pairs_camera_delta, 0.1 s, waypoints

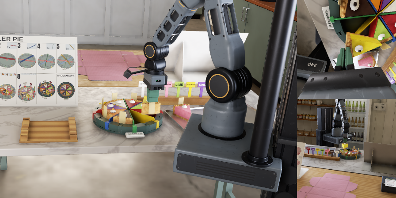R 15 -2 1653, -7 93 36, -30 -36 88, 1. Base. Camera 721, 8 -93 -36

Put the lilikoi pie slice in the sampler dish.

position x=-23 y=+3 z=-7 rotation rx=+1.1 ry=-13.5 rz=-5.2 grip=-1 | base forward=+0 left=+0 turn_left=+0.0
